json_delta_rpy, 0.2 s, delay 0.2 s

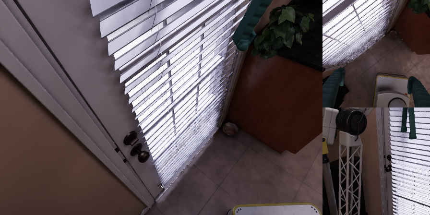R 514 289 1352, 0 0 -100, 0 -100 0, 190. Camera 137 563 1630, 59 7 -80, -2 -99 -10

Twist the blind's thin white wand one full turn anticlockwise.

{"arm": {"position": {"x": -0.1, "y": -0.8, "z": -22.8}}}
